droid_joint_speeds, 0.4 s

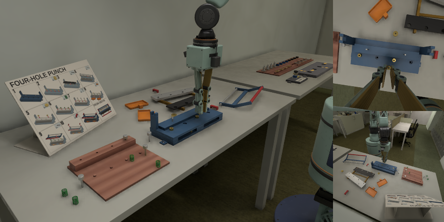R joints 51 29 123 3 27 36, 424 -477 97, 2 1 -100, -100 0 -2, 14. Torso joints 37. Base. Camera 1210 102 486, -66 -65 -39, -70 71 0

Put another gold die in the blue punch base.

[0.32, -0.04, 0.15, 0.00, -0.10, -0.31, 0.94, 0.000, 0.000, 0.000, 0.000]
